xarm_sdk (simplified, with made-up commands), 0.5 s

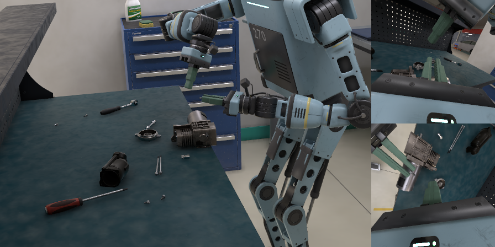R 415 38 191, 39 18 -90, 80 43 43, 0. L 363 62 142, 82 -57 11, -57 -82 2, 9. Base. Camera 976 1714 697, -29 -89 -34, -94 33 -5
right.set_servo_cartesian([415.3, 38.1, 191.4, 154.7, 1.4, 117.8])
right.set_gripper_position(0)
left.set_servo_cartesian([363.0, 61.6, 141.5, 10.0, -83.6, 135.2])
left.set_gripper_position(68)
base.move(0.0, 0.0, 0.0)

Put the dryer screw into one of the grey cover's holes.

right.set_servo_cartesian([414.8, 67.6, 166.3, 159.0, -11.5, 93.5])
left.set_servo_cartesian([321.3, 99.7, 87.5, 23.0, -86.4, 138.0])
left.set_gripper_position(3)
base.move(0.0, -0.1, 0.0)
